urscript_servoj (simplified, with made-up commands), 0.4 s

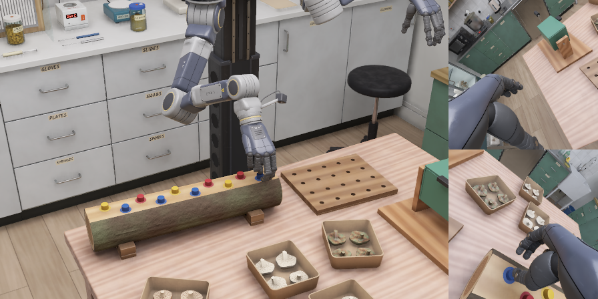R joints 45 46 -50 89 25 -82 19, 582 -292 999, 0 0 -100, 99 -13 0, 22, tips 15 28 124, 24 65 125, 6 66 125, -10 40 63, -21 39 57. L joints -29 104 62 105 -74 -104 -71, 458 319 1237, 0 0 -100, -100 0 0, 96, tips 15 12 123, 21 -106 124, 4 -106 125, -13 -107 122, -28 -104 102. Torso joints 655. Base. Camera 1801 -1053 1915, -76 40 -51, 47 88 -1
right: servoj([0.7891, 0.8040, -0.8771, 1.5604, 0.4412, -1.4308, 0.3370])
right: rq_move(196)
right: set_thumb([0.015, 0.028, 0.124])
right: set_index([0.024, 0.065, 0.125])
right: set_middle([0.006, 0.066, 0.125])
right: set_ring([-0.010, 0.040, 0.063])
right: set_little([-0.021, 0.039, 0.057])
left: servoj([-0.5006, 1.8143, 1.0852, 1.8248, -1.2909, -1.8130, -1.2475])
left: rq_move(0)
left: set_thumb([0.015, 0.012, 0.123])
left: set_index([0.021, -0.106, 0.124])
left: set_middle([0.004, -0.106, 0.125])
left: set_ring([-0.013, -0.107, 0.122])
left: set_little([-0.028, -0.104, 0.102])
set_torso([0.655])
set_base([0.000, 0.000, 0.0000])

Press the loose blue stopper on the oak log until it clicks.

right: servoj([0.7887, 0.7723, -0.8881, 1.5242, 0.4200, -1.3773, 0.3244])
right: rq_move(195)
right: set_thumb([0.015, 0.029, 0.125])
right: set_index([0.024, 0.066, 0.125])
right: set_middle([0.006, 0.065, 0.125])
right: set_ring([-0.010, 0.040, 0.065])
right: set_little([-0.021, 0.039, 0.059])
left: servoj([-0.5026, 1.8101, 1.0889, 1.8139, -1.2874, -1.8061, -1.2354])
set_base([0.000, 0.000, -0.0002])
